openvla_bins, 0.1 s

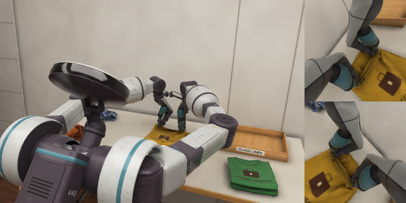R 173 157 1615, -4 100 -8, 0 8 100, 0, tips 20 51 153, 31 61 155, 6 68 154. L 52 138 1666, -31 95 4, -69 -20 -69, 0, tips 20 -48 154, 29 -60 154, 5 -63 154. Base. Camera 1487, 3 -95 -30

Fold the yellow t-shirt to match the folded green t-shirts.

129 130 130 127 128 128 0 128 128 128 128 128 128 128 128 128 129 130 130 128 128 128 0 128 128 128 128 128 128 128 128 128 128 128 128
